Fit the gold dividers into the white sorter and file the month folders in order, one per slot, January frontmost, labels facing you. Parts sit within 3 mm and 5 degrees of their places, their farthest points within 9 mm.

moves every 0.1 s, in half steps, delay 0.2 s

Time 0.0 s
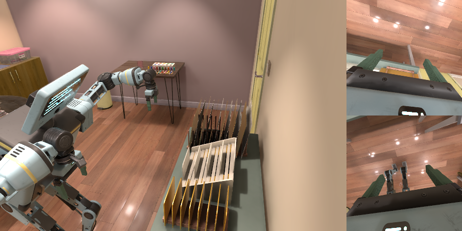C529 R399660406500600501474501403110e356620342 L458670589500600501526499597110e384628605

hold
R500496500e506506499 L500496500
R500486500e516516497 L500486500e498484500
R500472500e522516498 L500472500e498470498
R500462500500500498500e520504500 L500460500e496458499
R498452500e519494505 L498450500500500498500e495448497
R498444500e518486507 L498444500e495442495
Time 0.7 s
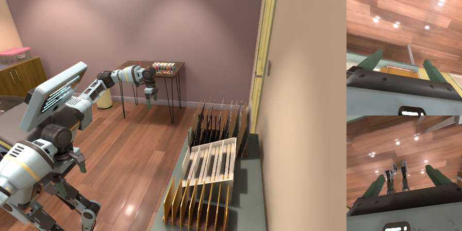C529 R399655406500600501474501403110e359622342 L458665589500600501526499597110e384625604

R500450500e514482508 L500450500e497448496
R500454500e507476507 L500454500e497448496
R500456500500500498500e505474507 L500456500e495448497
R500456500e503472508 L498456500e495448497
R500456500e501468508 L498456502500500498500e495446497
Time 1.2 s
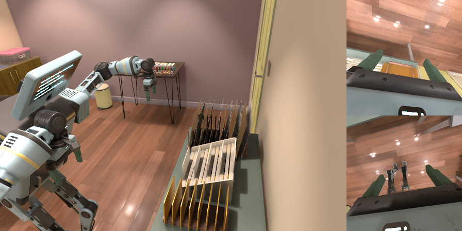C529 R399641406501600501474501403110e363618344 L458651589501600500526499597110e382610603

R500458500e499468508 L500456502e495446497
R498458500e497468509 L500458500e497446494
R498460500e497470509 L500460500e497446494
R500464500e496472509 L498464500e497448494
R500460500e492468510 L500460500e497446492
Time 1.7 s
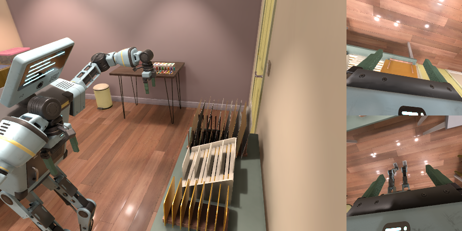C529 R399629406501600501474501403110e363609346 L458639589502600500526499597110e381595602

R500464500e490466510 L500464500e497448492
R502472500e486468511 L500470502500500502500e500450490
R502482500500500502500e481470509 L502482500e502450487
R504496497e487484506 L502498500500500502500e504470491
R504506497500500502500 L502506500500498502500
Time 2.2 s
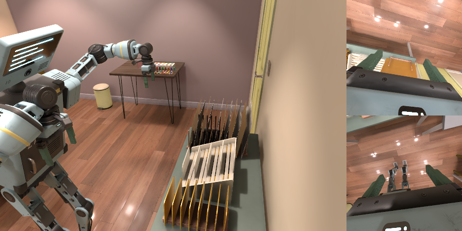C529 R399619406501600501474501403110e360601348 L458629589501600500526499597110e381581600

R502506500 L500506500500498502500
hold
hold
hold
hold
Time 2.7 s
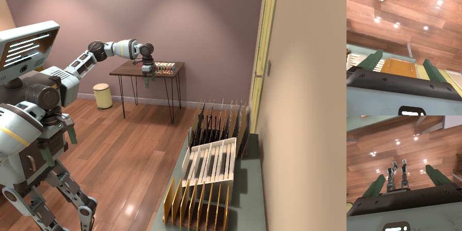C529 R399620406500600501474501403110e359599349 L459630589500600501525499597110e382577598

B503503500
B506507499
B510510498
B513513498
B515516498
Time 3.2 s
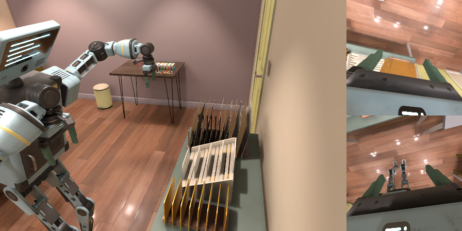C529 R401620406500600501474501403110e360599350 L460630590500600501526499597110e383577599

B518519497
L500500502 B521521496
B524524496
B526527496
B528529495
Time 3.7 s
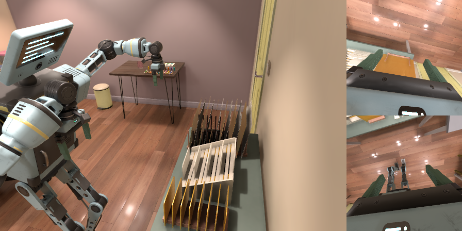C529 R412620413500600501473501404110e370599356 L474630595500600501527499596110e395577605

B530531495
B532533495
B533534494
B535535494
B536537494
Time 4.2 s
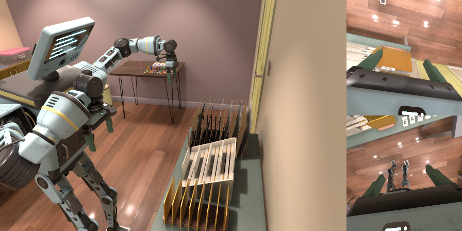C529 R431620423500600501471501404110e387599366 L496630604500600501528499596110e417577615

B537538494
B537539494
B538539494
B538538494
B538538494
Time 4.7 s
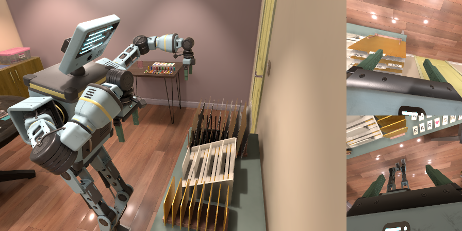C529 R455620435500600501469501405110e409599379 L524630615500600501531499595110e445577628

B537538494
B536537494
B535536494
B533535494
B532533494
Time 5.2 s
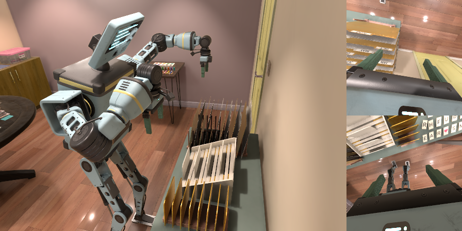C529 R479620447500600501467501406110e432599392 L553630625500600501533499594110e474577639

B531531495
B529529495
B526527496
B523525496
B521522497
